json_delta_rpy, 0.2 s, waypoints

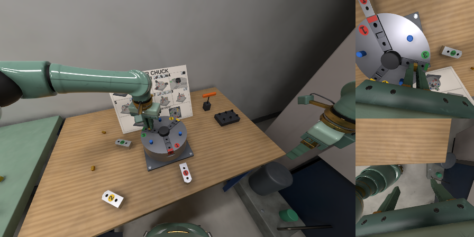R 350 -384 197, 0 0 -100, 52 -86 0, 80. L 494 130 131, 0 0 -100, 17 99 0, 9. Base. Camera 154 1 535, 69 1 -72, 1 -100 0

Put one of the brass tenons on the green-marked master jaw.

{"left": {"position": {"x": -0.6, "y": 0.9, "z": -3.5}, "grip": 0.00}, "base": {"forward": 0.1, "left": 0.1, "turn_left": 0.0}}
